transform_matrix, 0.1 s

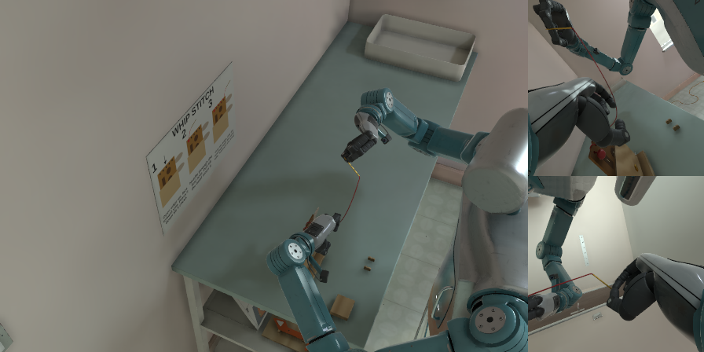R 426 -110 416, 49 76 -43, -37 62 69, 0, tips 18 39 106, 19 51 108, 6 43 68. L 426 -54 195, -23 -46 -86, 20 84 -50, 16, tips 17 -25 107, 18 -68 108, 6 -44 74. Base. Camera 351 828 1339, 19 -66 -72, -96 -27 0
right matrix: -0.790 -0.370 0.489 0.426 0.179 0.623 0.761 -0.110 -0.587 0.689 -0.426 0.416; gripper: 0.000; thumb: 0.018 0.039 0.106; index: 0.019 0.051 0.108; middle: 0.006 0.043 0.068
left matrix: -0.951 0.202 -0.234 0.426 0.291 0.842 -0.455 -0.054 0.105 -0.501 -0.859 0.195; gripper: 0.016; thumb: 0.017 -0.025 0.107; index: 0.018 -0.068 0.108; middle: 0.006 -0.044 0.074
base: 0.000 0.000 0.000

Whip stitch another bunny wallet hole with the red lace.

right matrix: -0.876 -0.288 0.387 0.421 0.154 0.594 0.789 -0.109 -0.457 0.751 -0.476 0.360; thumb: 0.018 0.043 0.103; index: 0.020 0.046 0.105; middle: 0.006 0.044 0.066
left matrix: -0.951 0.202 -0.234 0.426 0.291 0.842 -0.455 -0.054 0.105 -0.501 -0.859 0.194; thumb: 0.017 -0.025 0.106; index: 0.017 -0.069 0.108; middle: 0.006 -0.044 0.073
